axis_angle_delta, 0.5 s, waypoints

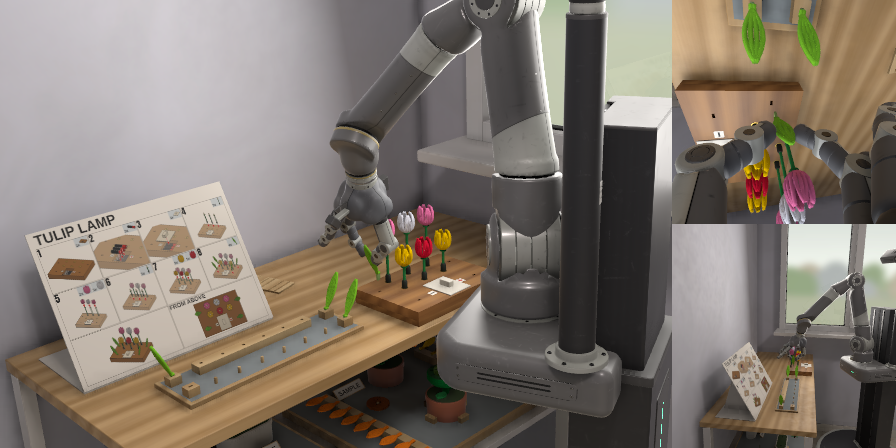R 442 -200 929, 11 -31 -94, 94 -28 20, 16, tips 0 -20 176, 30 102 174, 0 19 178, -30 96 175. Base. Camera -342 1381 1608, 45 -83 -33, -89 -46 -6

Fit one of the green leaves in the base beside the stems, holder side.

position: 0.0 -0.1 -0.9; rotation: -0.99 0.08 0.08 0.2; gripper: 0.1; thumb: 0.0 0.8 -0.3; index: 0.0 0.7 -0.5; middle: 0.0 -1.1 -0.4; ring: 0.0 0.0 0.0
base: 0.0 0.0 0.0
